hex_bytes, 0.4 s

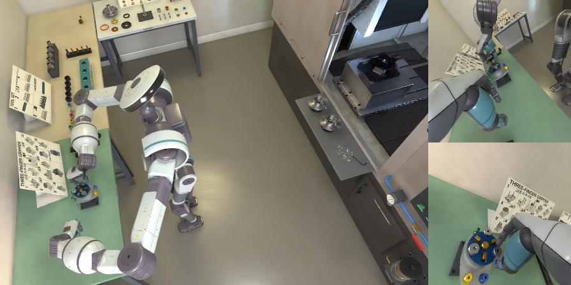R -865 1649 789, 1 100 -1, -100 1 7, 15, tips 17 32 153, 29 80 155, 9 55 87. L -780 1611 466, 0 100 0, 34 0 -94, 19, tips 22 -31 153, 23 -85 155, 9 -55 93. Base. Camera 1805, -4 84 53, 100 5 0

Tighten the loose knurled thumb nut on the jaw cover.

800800800800800800FF57CC89380383A7777F7800800800800800800800800800D73800800800800800800800800800800800800
